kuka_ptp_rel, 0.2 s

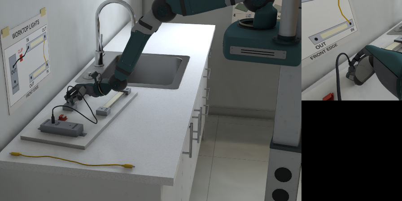R joints -6 94 61 -41 73, 788 118 52, 59 65 -48, 72 -69 -3, 1, tips 16 35 106, 19 56 108, 6 46 62. Torso joints 935. Base. Camera -142 1762 818, 30 -88 -38, -95 -32 0

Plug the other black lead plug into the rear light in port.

PTP_REL {A1 0.06, A2 0.82, A3 -1.25, A4 0.47, A5 -0.02}
GRIP(0.0)
SET_index({index_x 0.5, index_y -1.7, index_z -0.9})
SET_middle({middle_x 0.0, middle_y -1.0, middle_z 1.1})
